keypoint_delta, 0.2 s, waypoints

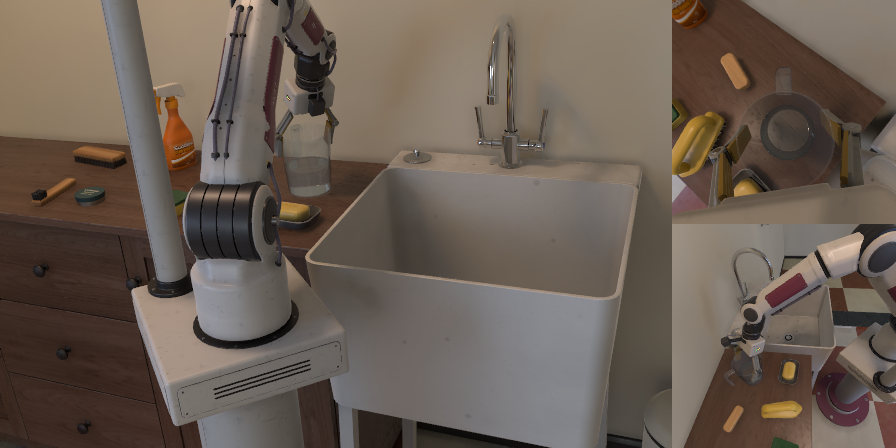R -125 608 1728, -18 91 36, 89 0 46, 115. Camera 988, -3 43 90, 100 8 0

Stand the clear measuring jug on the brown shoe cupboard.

R500500500475500487525500513
